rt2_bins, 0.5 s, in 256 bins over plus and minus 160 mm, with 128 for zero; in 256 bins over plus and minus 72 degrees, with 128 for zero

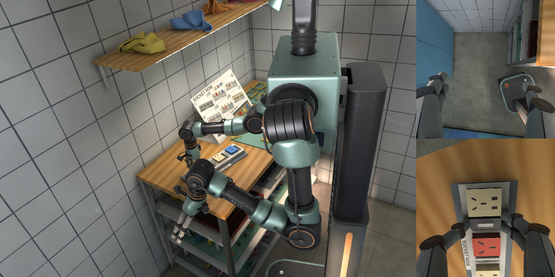R 549 -199 46, 0 0 -100, 83 -56 0, 50, tips 0 -34 146, 12 33 147, -12 33 147. L 385 249 216, 29 0 -96, -35 -93 -11, 126, tips 0 75 145, 12 -74 147, -12 -74 147. Base. Camera 19 855 1011, 32 -77 -56, -95 -29 -15

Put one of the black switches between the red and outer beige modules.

0 128 128 127 128 128 128 144 128 119 129 128 135 128 128 135 129 128 128 128 128 128 128 0 128 128 128 128 128 128 128 128 128 128 128 128
